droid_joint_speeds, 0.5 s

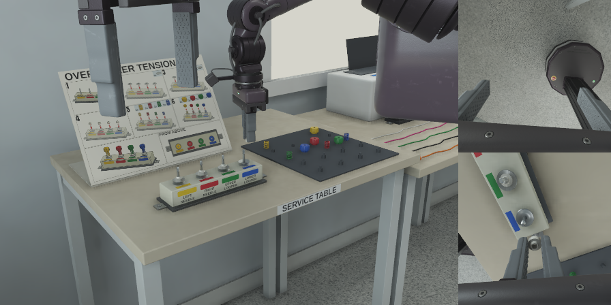R joints 98 48 -113 103 -72 2 102, 465 -231 963, 0 0 -100, 67 -74 0, 16. L joints 28 137 -10 131 -77 46 120, 286 394 1221, 0 0 -100, 0 -100 0, 110. Torso joints 809. Base. Camera 37 742 1308, 42 -84 -34, -90 -43 -3

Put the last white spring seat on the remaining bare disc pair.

[-0.04, -0.14, 0.00, -0.06, 0.04, -0.01, 0.08, 1.00, 0.00, 0.01, 0.00, 0.00, 0.00, 0.01, -0.01, 0.00, -0.003, 0.000, 0.000, 0.000]
